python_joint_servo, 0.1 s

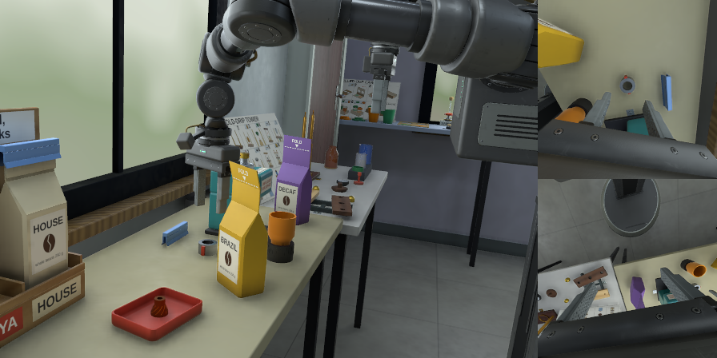R joints 121 15 -81 144 -74 30 -135, 299 -104 306, 0 0 -100, 0 100 0, 110. L joints 98 22 -113 85 -70 9 38, 577 207 104, 0 0 -100, 91 -42 0, 56. Torso joints 701. Base. Camera 190 1073 364, 29 -93 -21, -95 -31 7
right.servo_j([2.103, 0.270, -1.411, 2.512, -1.291, 0.531, -2.349])
right.gripper.move(0.110)
left.servo_j([1.705, 0.390, -1.981, 1.489, -1.221, 0.154, 0.662])
left.gripper.move(0.056)
torso.move(0.701)
base.move(0.000, 0.000, 0.000)

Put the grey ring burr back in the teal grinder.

right.servo_j([2.103, 0.271, -1.411, 2.513, -1.291, 0.531, -2.349])
left.servo_j([1.610, 0.394, -1.934, 1.439, -1.228, 0.083, 0.996])
